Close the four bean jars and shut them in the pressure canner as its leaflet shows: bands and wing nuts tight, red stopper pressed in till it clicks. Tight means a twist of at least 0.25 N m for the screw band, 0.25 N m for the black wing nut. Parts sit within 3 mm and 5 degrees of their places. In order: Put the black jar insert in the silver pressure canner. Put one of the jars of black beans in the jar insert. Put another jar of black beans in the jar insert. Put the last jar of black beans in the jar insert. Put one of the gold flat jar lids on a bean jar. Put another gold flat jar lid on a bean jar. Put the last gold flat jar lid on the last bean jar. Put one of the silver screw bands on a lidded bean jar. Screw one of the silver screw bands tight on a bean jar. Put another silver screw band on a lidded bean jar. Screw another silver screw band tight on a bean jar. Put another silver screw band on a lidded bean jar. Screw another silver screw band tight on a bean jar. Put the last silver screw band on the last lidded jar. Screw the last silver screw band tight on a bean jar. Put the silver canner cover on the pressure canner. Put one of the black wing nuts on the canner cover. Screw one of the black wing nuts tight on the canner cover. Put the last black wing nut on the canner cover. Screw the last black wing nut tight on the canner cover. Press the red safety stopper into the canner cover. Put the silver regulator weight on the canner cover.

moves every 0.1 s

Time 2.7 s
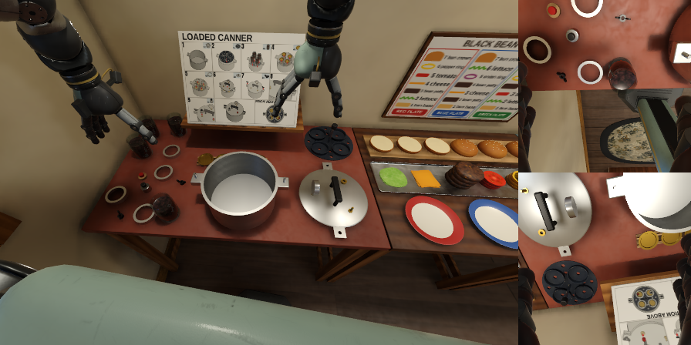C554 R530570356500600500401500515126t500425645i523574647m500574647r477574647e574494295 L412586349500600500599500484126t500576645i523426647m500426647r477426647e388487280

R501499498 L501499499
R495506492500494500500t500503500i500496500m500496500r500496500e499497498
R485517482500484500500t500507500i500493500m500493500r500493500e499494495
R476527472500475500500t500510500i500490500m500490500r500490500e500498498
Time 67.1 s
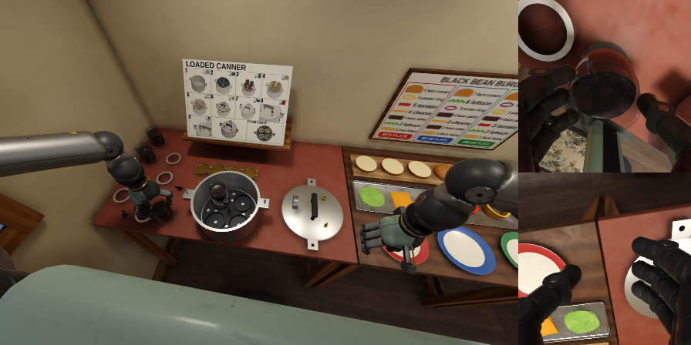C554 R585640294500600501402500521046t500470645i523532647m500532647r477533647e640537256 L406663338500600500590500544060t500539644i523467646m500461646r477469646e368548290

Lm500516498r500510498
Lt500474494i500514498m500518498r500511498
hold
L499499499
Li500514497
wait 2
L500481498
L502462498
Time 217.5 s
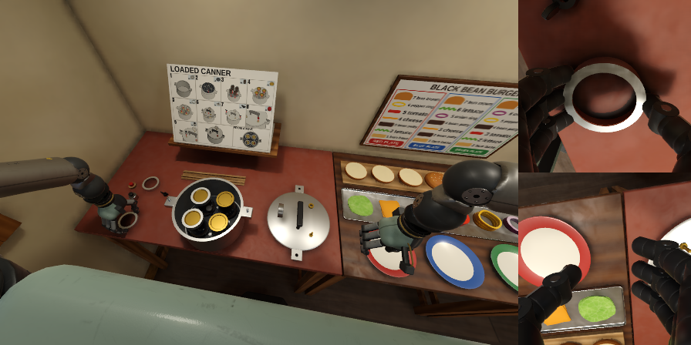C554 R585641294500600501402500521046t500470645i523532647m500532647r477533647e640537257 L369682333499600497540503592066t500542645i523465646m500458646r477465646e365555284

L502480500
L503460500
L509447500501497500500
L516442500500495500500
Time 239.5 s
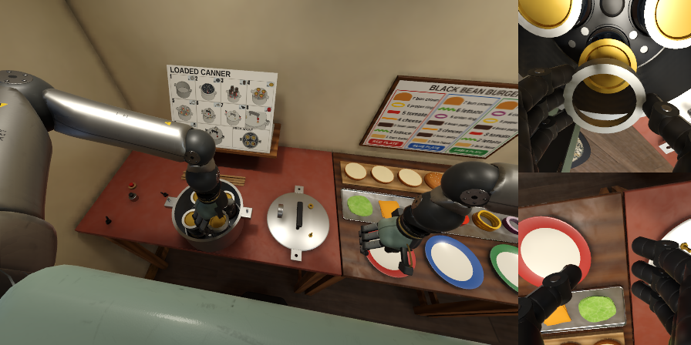C554 R585642294500600501402499521046t500470645i523532647m500532647r477533647e640537257 L466647318498600498580503560067t500542645i523466647m500458646r477465646e402544322

hold
L496510504
L493520509
L494524507
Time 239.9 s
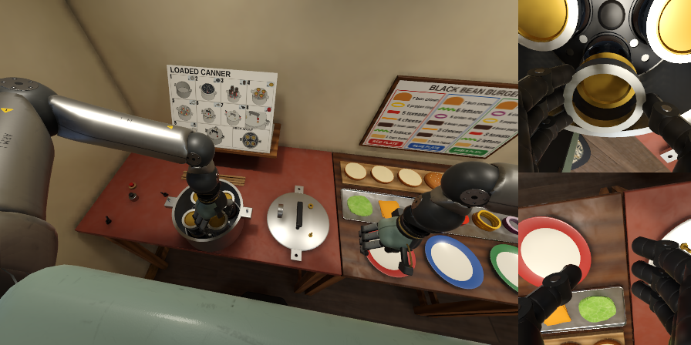C554 R585642294500600501402499521046t500470645i523532647m500532647r477533647e640537257 L464653321498600498580503560067t500542645i523466647m500458646r477465646e401547322

L497523502500501500500
L499515499501508500500
L500505499501517500500
L500502499500528500500
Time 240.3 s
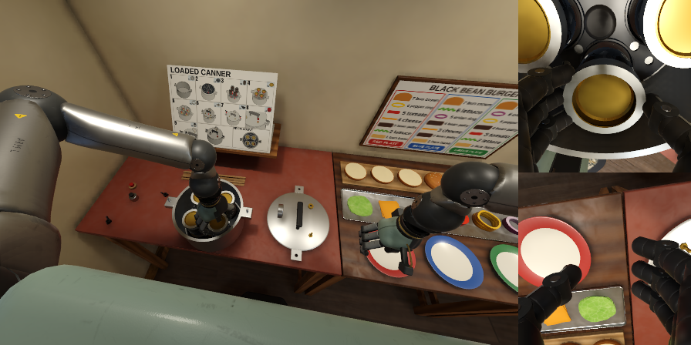C554 R585642294500600501402499521046t500470645i523532647m500532647r477533647e640538257 L464658321497600499590503544067t500542644i523466646m500458646r477465646e402550323

L500503499500536500500e507497503
L500503499500538499500
L500502499500535499500
L500502499500522500500
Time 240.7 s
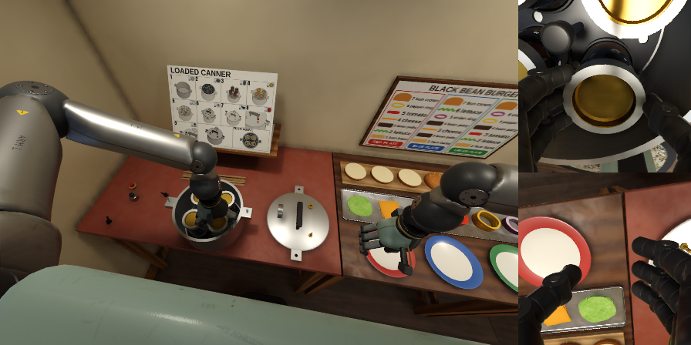C554 R585642294500600501402499521046t500470645i523532647m500532647r477533647e640538257 L464658321497600500600503494067t500542644i523466646m500458646r477465646e403549323

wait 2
Lt500480497i500510498m500513498r500511498
L499501499t500493500i500504500m500505500r500504500
Lt500501500i500499500m500500501r500499500
L499500499m500499500
L500499499i500499500r500499500
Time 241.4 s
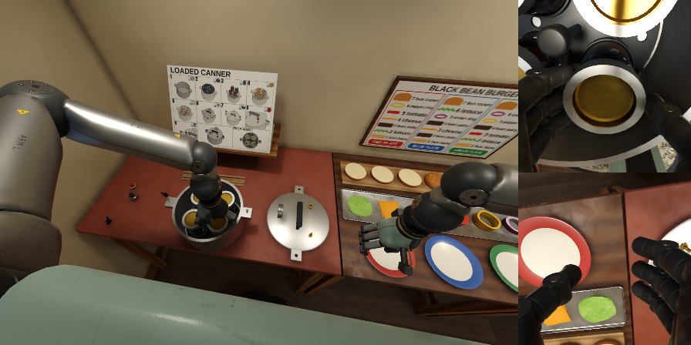C554 R585642294500600501402499521046t500470645i523532647m500532647r477533647e640538257 L464658321497600500600503491070t500544644i523464646m500456647r477463646e404548323

L500497499500497500500t500501500i500499500m500499500r500499500
L499493499500479500500t500502500i500497500m500497500r500497500
L499489499500461500500t500505500i500492500m500495500r500493500e496495499
L499488499500454500500t500505500i500491500m500497500r500491500
